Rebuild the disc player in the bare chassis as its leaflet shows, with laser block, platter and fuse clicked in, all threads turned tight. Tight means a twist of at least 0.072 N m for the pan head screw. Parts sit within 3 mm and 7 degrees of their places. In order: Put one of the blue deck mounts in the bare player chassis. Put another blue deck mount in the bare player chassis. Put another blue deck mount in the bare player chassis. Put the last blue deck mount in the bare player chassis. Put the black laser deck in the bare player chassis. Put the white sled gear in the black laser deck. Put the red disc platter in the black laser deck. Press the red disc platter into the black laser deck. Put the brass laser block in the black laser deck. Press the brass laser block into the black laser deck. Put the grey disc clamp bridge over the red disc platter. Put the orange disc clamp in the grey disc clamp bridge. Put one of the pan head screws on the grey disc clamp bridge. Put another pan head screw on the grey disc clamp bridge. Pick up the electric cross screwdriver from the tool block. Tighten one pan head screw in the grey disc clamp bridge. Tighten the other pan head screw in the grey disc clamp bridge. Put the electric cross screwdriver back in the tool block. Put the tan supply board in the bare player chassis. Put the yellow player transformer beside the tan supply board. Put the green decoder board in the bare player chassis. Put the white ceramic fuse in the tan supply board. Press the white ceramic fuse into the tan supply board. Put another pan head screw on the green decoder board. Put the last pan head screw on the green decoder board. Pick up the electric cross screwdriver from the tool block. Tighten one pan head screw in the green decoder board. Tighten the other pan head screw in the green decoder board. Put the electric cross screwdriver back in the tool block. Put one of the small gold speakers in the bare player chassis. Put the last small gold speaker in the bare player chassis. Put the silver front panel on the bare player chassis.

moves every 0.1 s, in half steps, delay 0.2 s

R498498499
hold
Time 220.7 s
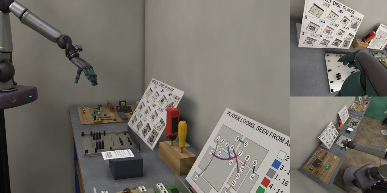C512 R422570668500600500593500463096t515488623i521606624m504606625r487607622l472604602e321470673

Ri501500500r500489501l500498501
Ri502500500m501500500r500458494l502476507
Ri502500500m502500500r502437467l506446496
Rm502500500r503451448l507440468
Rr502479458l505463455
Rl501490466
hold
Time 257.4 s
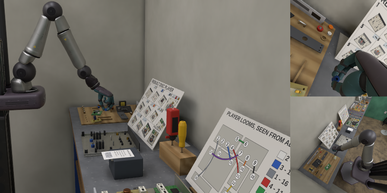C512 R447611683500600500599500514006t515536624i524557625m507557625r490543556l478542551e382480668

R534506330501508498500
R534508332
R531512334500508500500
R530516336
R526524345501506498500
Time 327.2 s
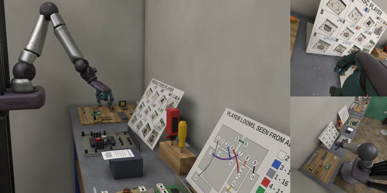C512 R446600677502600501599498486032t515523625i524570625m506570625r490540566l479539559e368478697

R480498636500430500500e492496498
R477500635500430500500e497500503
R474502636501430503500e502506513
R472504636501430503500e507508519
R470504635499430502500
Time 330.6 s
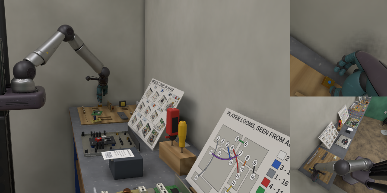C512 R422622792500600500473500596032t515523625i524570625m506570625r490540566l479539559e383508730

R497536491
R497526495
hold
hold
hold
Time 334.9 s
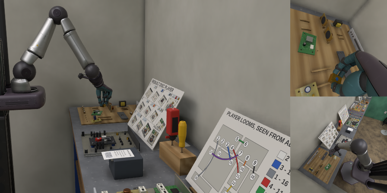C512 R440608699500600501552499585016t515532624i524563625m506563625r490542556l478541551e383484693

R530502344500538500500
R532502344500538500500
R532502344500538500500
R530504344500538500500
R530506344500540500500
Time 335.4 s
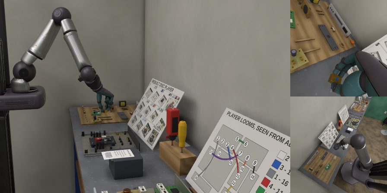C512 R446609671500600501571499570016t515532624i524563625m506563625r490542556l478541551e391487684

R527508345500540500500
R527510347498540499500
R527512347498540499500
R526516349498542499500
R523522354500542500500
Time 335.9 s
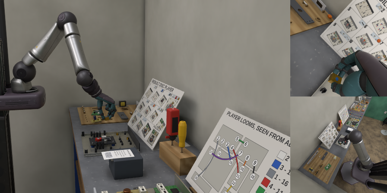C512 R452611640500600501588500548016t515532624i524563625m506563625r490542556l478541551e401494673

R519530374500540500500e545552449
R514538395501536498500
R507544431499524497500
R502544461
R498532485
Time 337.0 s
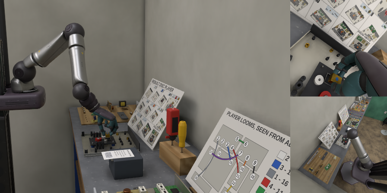C512 R457621613501600501598499522016t515532624i524563625m506563625r490542556l478541551e411506661

R499500504
hold
hold
R497498501
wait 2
R497500501
R499504502
R499512502
R500516500
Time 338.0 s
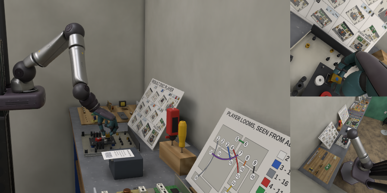C512 R457622614501600501598499522016t515532624i524563625m506563625r490542556l478541551e411506661

R498518499
R498516499
R498512499
hold
hold
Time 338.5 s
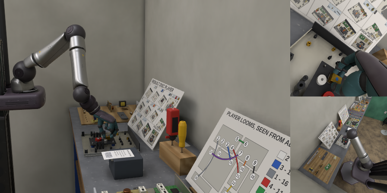C512 R457625614501600501598499522016t515532624i524563625m506563625r490542556l478541551e413509660

hold
Rt500505498i500497499m500497499
Rt501500500i500499500m500499500
Rt500498500i500502500m500502500
Rt500496500i500505500m500505500
Rt500494500i500506500m500507500r500499502l500499501
R497498501i500504500m500504500r500497503l500499504
Ri500501500m500500501r500499506l500499503
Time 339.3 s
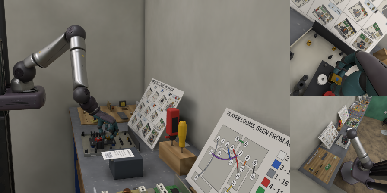C512 R457625614501600501598499522025t515528625i524567625m506568625r490542556l478541551e413509660

Rm500499500r500499504l501499505
Rm500499500r500500503l501499504
Rr500500502l501499504
R496490499499502502500t501499500r500500502l500500502
R490476499498502506500t501498500r500500502
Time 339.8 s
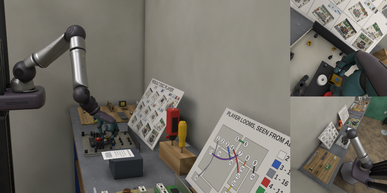C512 R457625614501600501598499522027t515526624i524568625m506569625r490540563l479539558e413509660

R482470497496500511500r500500502l500500501
R473474494496500520500t500499500r500500502
R470490495496500520500t500501500
R478506495
R488516498498500508500
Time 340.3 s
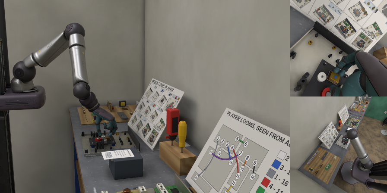C512 R453621613492600499597508521029t515524624i524568625m506569625r490540566l478539560e411506663

R496522499
R496524499
R494524498
hold
Ri500503501
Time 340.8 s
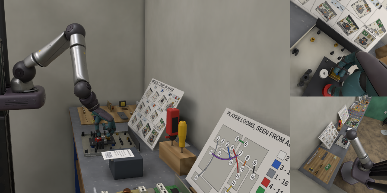C512 R453622613491600498597509521026t515525624i524566624m506567624r490540566l478539560e412507663

Rm501503501
Ri500503502
Ri500504502m501503502
Rm500504502
R492518498t500494500i500511502m500510502
R492502498t500488500i499520501m500518501
R494484500i499522501m500520501
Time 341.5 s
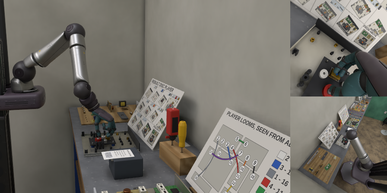C512 R452622613491600498597509521032t515522625i524568625m506569625r490540566l478539560e412507663

R498468512499500502500i499521500m500518500
R505456531i500514499m500511500
R504450566501498496500i501497500m500497500
R503454604502498494500i501491500m500492500
R504462635503496490500i501491500m500492500
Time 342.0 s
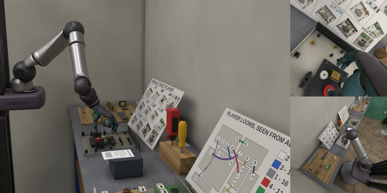C512 R452617617490599498597510521061t515513624i523590625m506589625r490540566l479539560e409502667

R502472654501496490500i500495500m500496500
R500482661503496490500m500498500
R497488663502496492500
R499494665502496492500
R501496666502498492500e446476571
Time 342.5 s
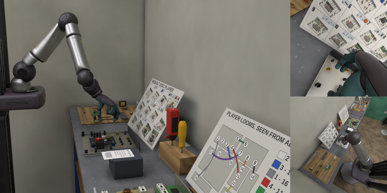C512 R454611650497600500597503524052t515513624i524580625m506581625r490540566l479539560e397491682

R505500665502498494500
R507502664502498494500
R512502663
R516504662501498496500
R523506662
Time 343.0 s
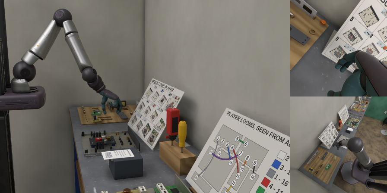C512 R456611683501600500597499526052t515513624i524580625m506580625r490540566l479539560e387487696

R527510661e482520570
R534514659e493528569
R536520654e501536563
R535530635e513542559
R531538610e518548556
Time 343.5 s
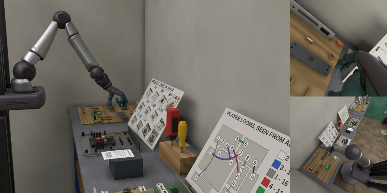C512 R463614715501600500596499526052t515513624i524580625m506580625r490540566l479539560e384491708

R522544572e516550555
R513544540e511548552
R506532514e505536539
Re501520523
Re501508511
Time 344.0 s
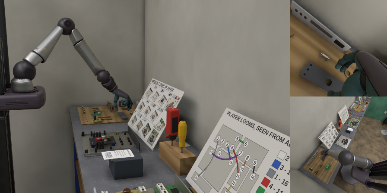C512 R466622728501600500596498526052t515513624i524580625m506580625r490540566l479539560e387500718

R499500496501500498500
hold
hold
hold
R499498497
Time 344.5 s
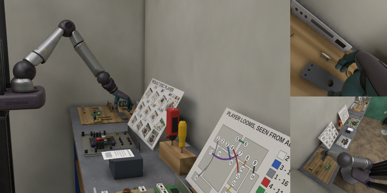C512 R467623728502600501596498526052t515513624i524580625m506580625r490540566l479539560e387501720

hold
hold
R499498496
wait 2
R495514494
R494530494
R493540496
R495538496
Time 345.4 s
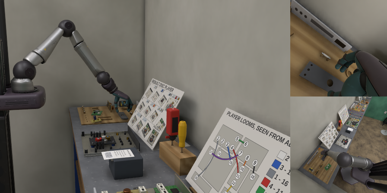C512 R466624727502600501596498526052t515513624i524580625m506580625r490540566l479539560e387503722

R499524497
R499512497
hold
hold
hold
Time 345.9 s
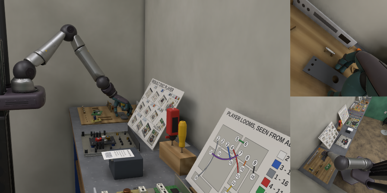C512 R466630727502600501596498526052t515513624i524580625m506580625r490540566l479539560e388508726

Rt500504500i500495500m500495500
hold
Rt500504500i500495500m500495500
Rt500504500i500495500m500495500
Rt500504500i500495500m500495500
Rt499504500i500495500m500495500
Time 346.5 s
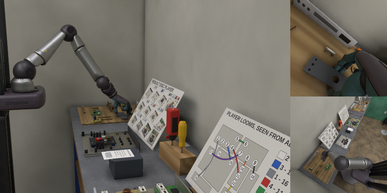C512 R466630727502600501596498526041t516518624i524574625m506574625r490540566l479539560e388508726

Rt500503500i500499500m500499500
Rt500507499i500498499m500498499r500500498l500500498
Rt501512498i500496499m500496498r500500497l501500497
Rt501511498r500500497
Rt501511498i499494499m500494498r500500497l501501497
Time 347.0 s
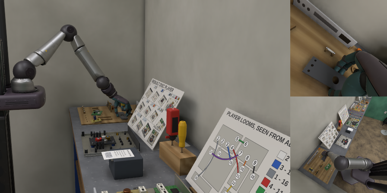C512 R466630727502600501596498526039t515519625i524572625m506572626r490540565l478539559e388508726

Rr500500497
Rr500500497l500500498
Rr500500497l500500498
hold
Rr500501498l500501498
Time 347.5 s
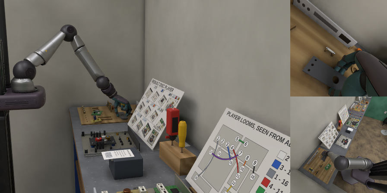C512 R466630727502600501596498526038t515519624i524572625m507572625r490540560l479540555e388508726

R499496497
R499476497
R502452492r500501498l500501498
R508418475
R514396454
R514392427r499502499
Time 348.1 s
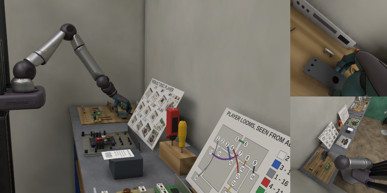C512 R466624726502600501596498526038t515519624i524572625m507572625r490541556l478541551e387502721

R511402405
R499418382e491430340
R488430364e478442363
R474446349e466454395
R462460341500502500500e463462417
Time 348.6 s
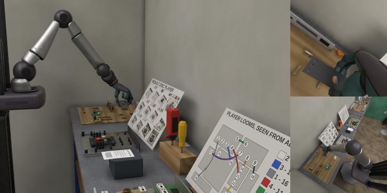C512 R468605707503600501596497526038t515519624i524572625m507572625r490543556l478542551e386485690

R455474337501502503500e466472435
R453482336
R451492336
R451498336499502502500
R451504336
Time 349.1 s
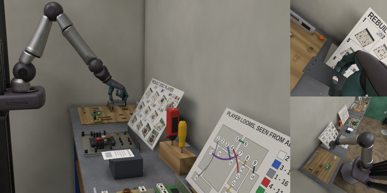C512 R461599678502600501597498525038t515519624i524572625m507572625r490543556l478542551e380479676

R451512336
R455518337
R459526336
R465534338
R469544339
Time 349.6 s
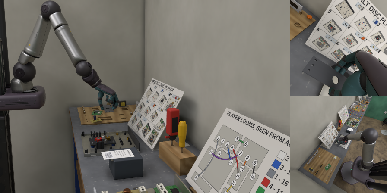C512 R451601646502600501597498525038t515519624i524572625m507572625r490543556l478542551e383481665

R476554350
R484564371500502500500
R491568403
R497564442
R498548474
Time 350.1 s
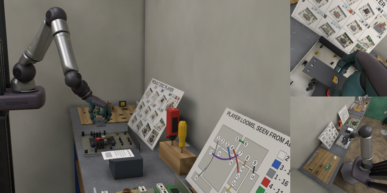C512 R446613614501600501597499524038t515519624i524572625m507572625r490543556l478542551e395492650

R498528493
hold
hold
hold
hold
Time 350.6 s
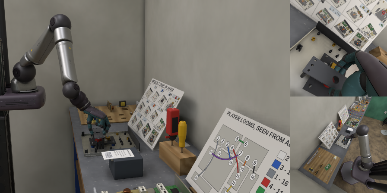C512 R447619610501600501597498524038t515519624i524572625m507572625r490543556l478542551e398496646

hold
hold
R497498503
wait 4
R500502500502498501500
R502506501504498501500
R502510501
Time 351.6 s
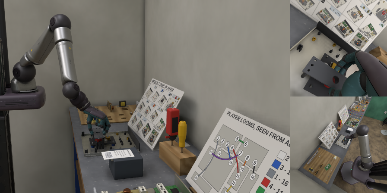C512 R446619611501600501597498524038t515519624i524572625m507572625r490543556l478542551e398496646

R502514501
R500514500
R498514499
R497514501
R497514501
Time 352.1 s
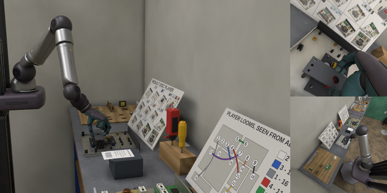C512 R447622611501600502597499525038t515519624i524572625m507572625r490543556l478542551e400499644

hold
Rt502511498m499495499
hold
hold
hold
Rt501508499i500496500m500496500
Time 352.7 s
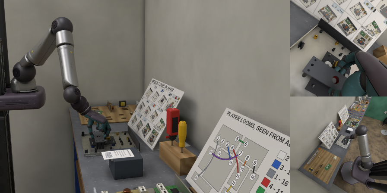C512 R447624611501600502597498525039t516518625i524572626m506572626r490543556l478542551e401500644

Rt500503500i500499500m500499500
Rt500499500i500501500m500501500
Rt500497500i500503500m500503500
Rt500496500i500504500m500504500
Rm500504500
Rt500499500m500504500
Ri500503500m500504500
R500500500
Ri500504500m500504501
R500496500m500505501
R499478502
R503456505i500504500
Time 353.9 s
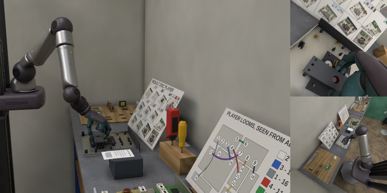C512 R447624611501600502597499525045t516515624i524575625m506575624r490543556l478542551e401500643

R504424520
R506406540500504500500i499500500m500499500r500498504l500499504
R513404578500508500500i500499500r500499504l500499503e437426573
R521416613500512500500r500498507l501498505
R528440645500514500500t499501500l500500503
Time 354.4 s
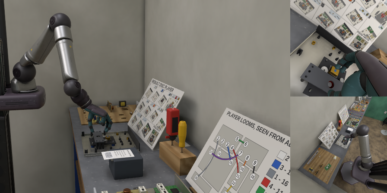C512 R448612614501600502597499524049t516515624i523579625m506579625r490542558l478541553e394491652

R532462659500516500500r500500503l500501503
R534480666500516500500r500500502l500500502
R535492668500516500500r500500502
R536498666500516500500
R538502667500518500500r500500502l501500501
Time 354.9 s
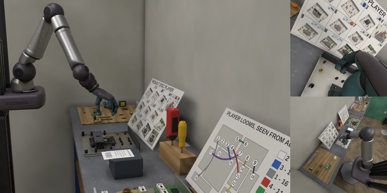C512 R455602643501600502599499513048t515516624i524578625m506578625r490541564l478540558e384481668

R540504666500520500500
R542506666500520500500
R545508663499520502500l500499501
R550508662499522502500
R555506660500524500500
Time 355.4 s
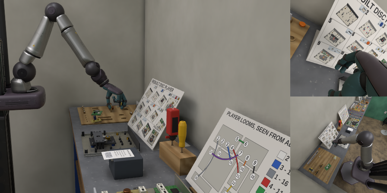C512 R463603677501600502600499500048t515516624i524578625m506578625r490540566l479540559e384482682

R562506658500526500500
R570504652498528499500e542548566
R579506644498532499500e555560559
R592508627500536500500
R604514608500540500500
